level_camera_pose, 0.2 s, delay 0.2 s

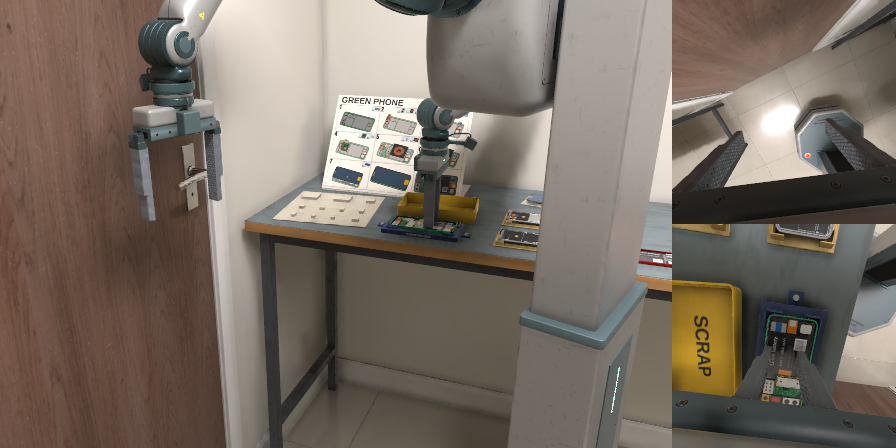R 233 503 1431, 0 100 0, -37 0 -93, 39. L -261 317 992, 0 100 0, 63 0 77, 128. Base. Camera 534, 0 34 94, 100 0 0
R558626608500600500463500407039 L435579498500600500563500577128 B500500500

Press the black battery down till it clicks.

R556614619500600500463500407084
